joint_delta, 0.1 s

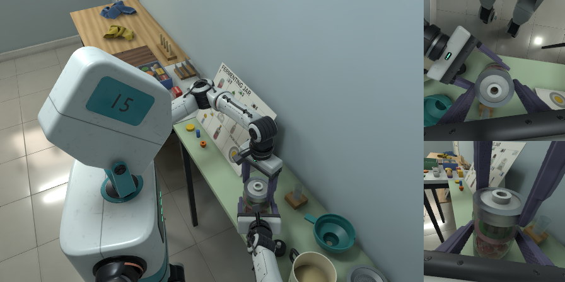R joints 99 26 -125 108 -59 -6 -31, 451 109 87, 21 87 -45, 97 -23 0, 96. L joints 99 29 -84 97 100 -100 -78, 449 105 168, 0 0 -100, -54 84 0, 91. Torso joints 361. Base. Camera 224 -529 1035, 9 71 -70, 98 -17 -4

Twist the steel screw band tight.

R503501500502501502501490 L496499506497497494233490 T498 B500500500
